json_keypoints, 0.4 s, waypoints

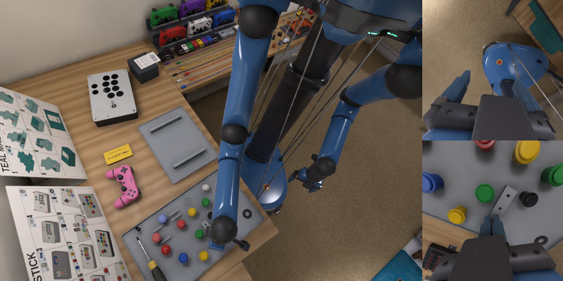R 587 -42 813, 0 0 -100, -97 -23 0, 8. L 180 216 710, 0 0 -100, 0 -100 0, 94. Base. Camera 709 -83 1734, -45 -15 -88, -45 89 8
{"right": {"points": [586.5, -41.2, 933.4, 600.3, -38.4, 813.5, 573.1, -44.7, 813.4]}, "left": {"points": [179.8, 216.3, 830.0, 179.8, 159.2, 710.0, 179.7, 273.2, 710.0]}, "base": [0.0, 0.0, 0.000]}

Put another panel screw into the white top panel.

{"right": {"points": [586.6, -41.2, 986.4, 596.5, -39.3, 866.4, 577.0, -43.9, 866.4]}, "left": {"points": [179.9, 216.4, 830.0, 179.8, 159.4, 710.0, 179.8, 273.4, 710.0]}, "base": [0.1, 0.1, 0.000]}
